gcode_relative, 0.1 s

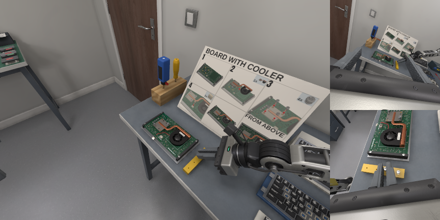R 341 -182 42, 47 60 -64, 79 -62 0, 8. L 291 266 269, 61 -79 -7, -77 -61 18, 110. Base. Head -10 45. Camera 120 -14 504, 70 -12 -71, -17 -98 0

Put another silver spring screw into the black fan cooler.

T1 G91 G1 X10.5 Y7.7 Z7.1 A0.0 B0.0 C0.0 S0.0
